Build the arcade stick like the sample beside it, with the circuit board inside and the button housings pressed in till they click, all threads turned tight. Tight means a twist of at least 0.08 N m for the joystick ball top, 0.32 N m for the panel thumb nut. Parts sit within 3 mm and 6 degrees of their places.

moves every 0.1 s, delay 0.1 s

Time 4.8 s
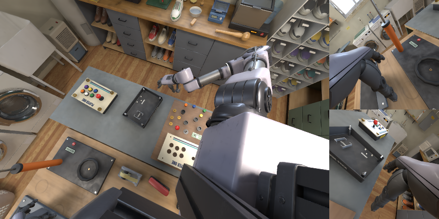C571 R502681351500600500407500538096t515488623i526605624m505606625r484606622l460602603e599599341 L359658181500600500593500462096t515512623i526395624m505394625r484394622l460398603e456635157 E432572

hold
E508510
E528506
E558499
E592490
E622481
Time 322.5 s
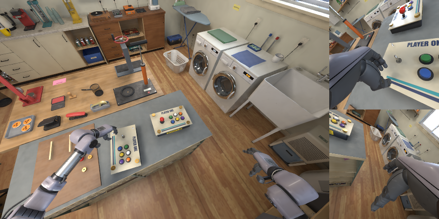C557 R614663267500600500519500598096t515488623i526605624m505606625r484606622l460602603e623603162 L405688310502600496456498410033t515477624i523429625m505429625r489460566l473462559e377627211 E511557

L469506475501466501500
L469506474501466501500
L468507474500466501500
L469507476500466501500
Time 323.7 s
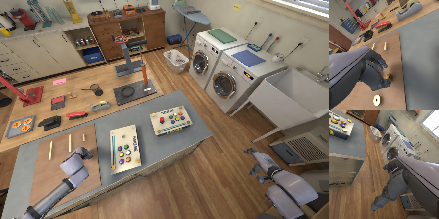C557 R614663267500600500519500598096t515488623i526605624m505606625r484606622l460602603e623603162 L369696280501600500580500440033t515477624i523429625m505429625r489460566l473462559e370615191 E511557

hold
hold
L500509499
L499517499
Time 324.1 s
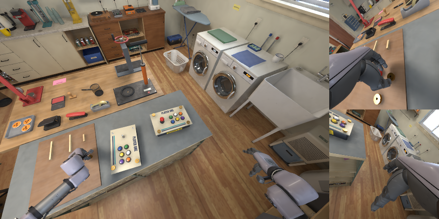C557 R614663266500600500519500598096t515488623i526605624m505606625r484606622l460602603e623603162 L368696280500600500582500442033t515477624i523429625m505429625r489460566l473462559e371616191 E511557

L500520499
L500516500
L500511500500500501500
L500508500
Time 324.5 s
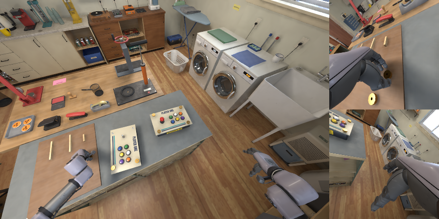C557 R614663267500600500519500598096t515488623i526605624m505606625r484606622l460602603e623603162 L368704279500600500582500442033t515477624i523429625m505429625r489460566l473462559e378625189 E511557

hold
hold
hold
Lt500498500i500504500m500503500
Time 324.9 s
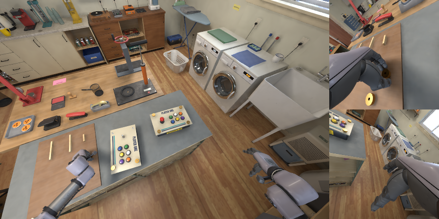C557 R614663266500600500519500598096t515488623i526605624m505606625r484606622l460602603e623603162 L368705279500600500582500442033t515477624i523429625m505429625r489460566l473462559e379626189 E511557

L500500500500499500500t500496500i500505500m500505500
L500500500500498500500i500505500
Lt500497500i500505500m500505500
L500500500500498500500t500497500i500505500m500505500
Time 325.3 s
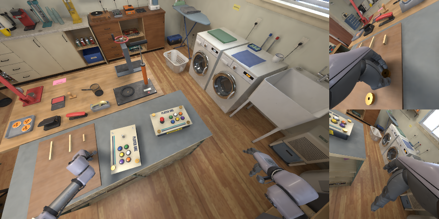C557 R614663266500600500519500598096t515488623i526605624m505606625r484606622l460602603e623603162 L368705279500600500583500444025t515474624i522434625m505433625r489460566l473462559e380626189 E511557

Li500505500m500505500
L500500500500498500500t500502500i500501500m500505500
Lm500505500
L500500500500499500500t501495499i500504499m500501499
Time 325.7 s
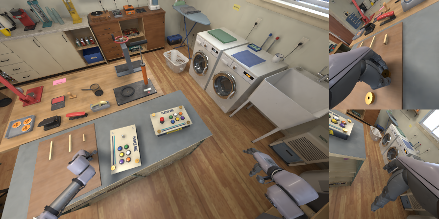C557 R614663266500600500519500598096t515488623i526605624m505606625r484606622l460602603e623603162 L368705279500600500584500446022t515474624i522437626m505439625r489460566l473462559e380627189 E511557

L500500500500499500500t501485497i499507498m500503498r500500498l500500498
L500500500500498500500t501486497m500502498r500500497
L500498500t501486497i499507498m500504498l500500497
L500488500500499500500i499508498m500505498r500500497
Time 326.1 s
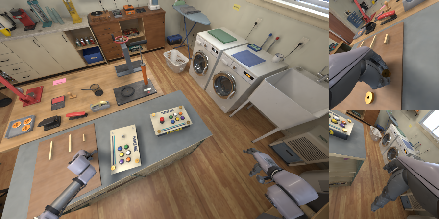C557 R614663266500600500519500598096t515488623i526605624m505606625r484606622l460602603e623603162 L368705279500600500585500447019t514472624i522437626m505439625r489460563l473462558e381627189 E511557

L502476502500499500500t502486496i499509497m500506498r500500497l500500498
L513469511500495500500t502485496i499510497l500500498
L526470519500490500500r500500497l500500498
L538476526500486500500t502483495i499511497m500507497l500500498
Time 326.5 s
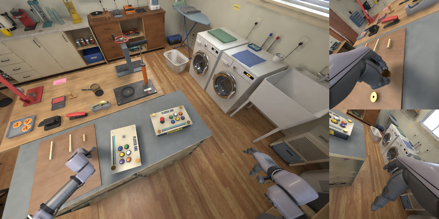C557 R614663266500600500519500598096t515488623i526605624m505606625r484606622l460602603e623603162 L373694283500600500589501454018t514472624i522438626m505439625r489460560l473462555e379627193 E511557

L542483529500484500500t502481494i499512496r500499497l500499498
L546486533500483500500m500508496l500499498
L545488532499483500500r500499498l500499498
L545489532499483500500t503481494m500508497r500499499
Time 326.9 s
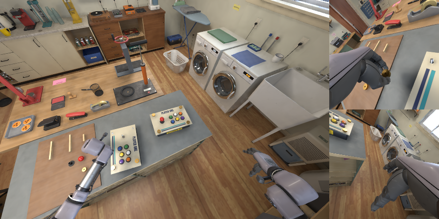C557 R614663266500600500519500598096t515488623i526605624m505606625r484606622l460602603e623603162 L389688294500600500596500474018t514471624i522438626m505440625r488459557l473461553e399644203 E511557

L545490532500483500500
L545489532500483500500m500507497r500498499l500499499
L545488532500483500500
L544489531500484500500
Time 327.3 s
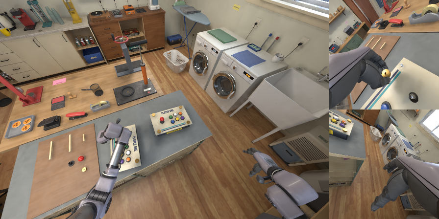C557 R615663267500600500519500598096t515488623i526605624m505606625r484606622l460602603e623603162 L408683308500600500600500498018t514471624i522438626m505440625r488457556l472461551e428652225 E511557

L545489531500483500500
L545490532500483500500
L544493532500484500500
L540503529500485499500
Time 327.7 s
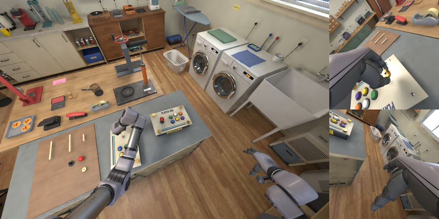C557 R614663267500600500519500598096t515488623i526605624m505606625r484606622l460602603e623603162 L429679323500600500597500525018t514471624i522438626m505440625r488457556l472460551e451643249 E511557

L534513524500487499500
L521521514500492500500
L509523505500496500500
L501517500
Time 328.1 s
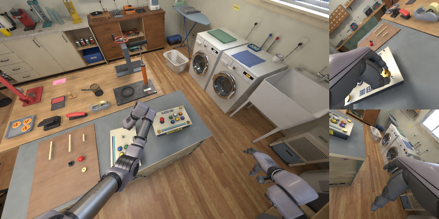C557 R614663266500600500519500598096t515488623i526605624m505606625r484606622l460602603e623603162 L438686329500600499592501538018t514472624i522438626m505440625r488457556l472460551e457636258 E511557

hold
hold
hold
L500500500
L500502500
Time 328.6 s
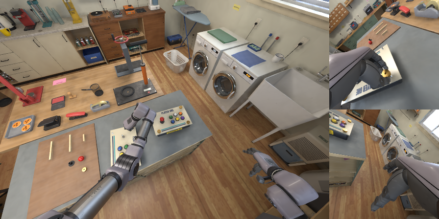C557 R614663266500600500519500598096t515488623i526605624m505606625r484606622l460602603e623603162 L438687329500600500592500538018t514472624i522438626m505440625r488457556l472460551e457636258 E511557

L499504500
L498506499
L499505499
L500504500
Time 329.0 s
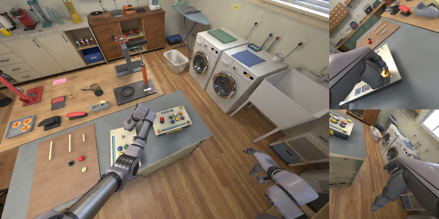C557 R614663266500600500519500598096t515488623i526605624m505606625r484606622l460602603e623603162 L438689329500600499592500538018t514471624i522438626m505440625r488457556l472460551e457637258 E511557

L500503500
L500504500
L500505500
L500500500
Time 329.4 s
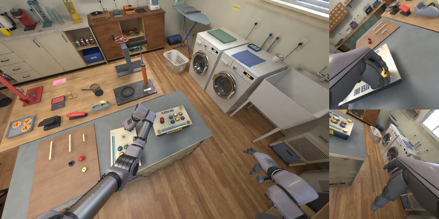C557 R614663266500600500519500598096t515488623i526605624m505606625r484606622l460602603e623603162 L438690329500600500592500538018t514471624i522438625m505440624r488457556l472460551e457637258 E511557

L500499499
hold
hold
hold
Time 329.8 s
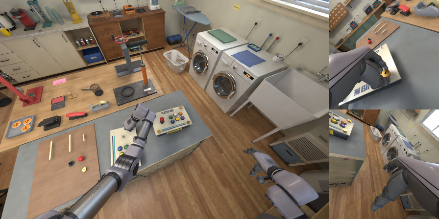C557 R614663267500600500519500598096t515488623i526605624m505606625r484606622l460602603e623603162 L438690329500600500592500538018t515472624i522438625m505440625r488457556l472460551e457637258 E511557

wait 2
L501501500
hold
L501501501
L500501501
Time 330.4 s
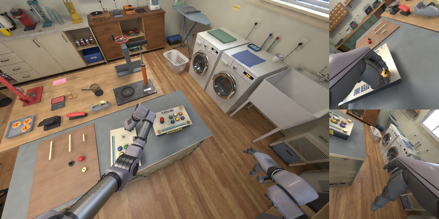C557 R614663267500600500519500598096t515488623i526605624m505606625r484606622l460602603e623603162 L438690329500600500592500538018t515471624i522438625m505440625r488457556l472460551e457636258 E511557

L500501501
L499501500
L498501499
hold
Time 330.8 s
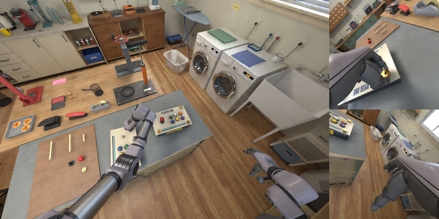C557 R614663267500600500519500598096t515488623i526605624m505606625r484606622l460602603e623603162 L438691330500600500592500538018t515472624i522438626m505440625r488457556l472460551e457636258 E511557

L499501498
L499502498
L500502498t503480494i499512496m500506498
L501502497500500500500
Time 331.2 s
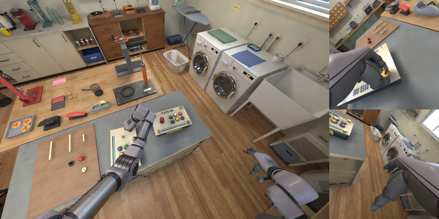C557 R614663267500600500519500598096t515488623i526605624m505606625r484606622l460602603e623603162 L438691329500600500592500538018t515472624i522438625m505440624r488457556l472460551e457637258 E511557

hold
L502501498
L502501499
L502502500
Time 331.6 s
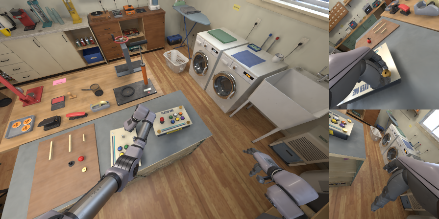C557 R614663267500600500519500598096t515488623i526605624m505606625r484606622l460602603e623603162 L438691329500600500592500538018t515472624i522438626m505440625r488457556l472460551e457637257 E511557

hold
L501502500
L500501500
L499501500
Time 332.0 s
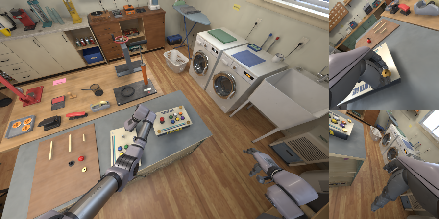C557 R614663267500600500519500598096t515488623i526605624m505606625r484606622l460602603e623603162 L438692329500600500592500538018t516471624i522437626m505440625r488457556l472460551e457637258 E511557

hold
hold
hold
L500501500
L500503499
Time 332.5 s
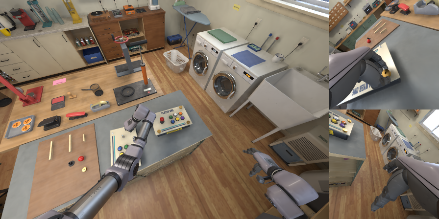C557 R614663266500600500519500598096t515488623i526605624m505606625r484606622l460602603e623603162 L438692329500600500592500538018t515471624i522437626m505440625r488457556l472460551e457637258 E511557

L500503499
Lt501481494i499513495l500499500
L500501499
hold
Lt501480494i499513496
L500501500500506500500t502474490i499517494m500509496
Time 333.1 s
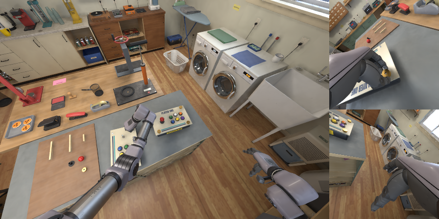C557 R614663267500600500519500598096t515488623i526605624m505606625r484606622l460602603e623603162 L438693329500600500592500538017t515471624i522438625m505440625r488457556l472459551e457637258 E511557

L500501500500514500500t502473490
L500501500500529500500
L501501500500545500500
L501501500500554500500
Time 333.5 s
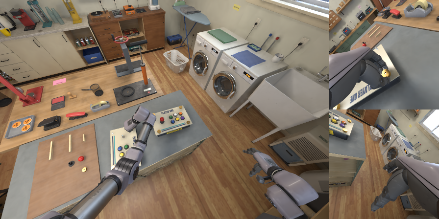C557 R614663267500600500519500598096t515488623i526605624m505606625r484606622l460602603e623603162 L438693330500600500598500518017t514471624i522438625m505440625r488457556l472459551e457640253 E511557

L501501500501557500500
L500501499501557500500
L500501499501557500500
L500501499500557500500
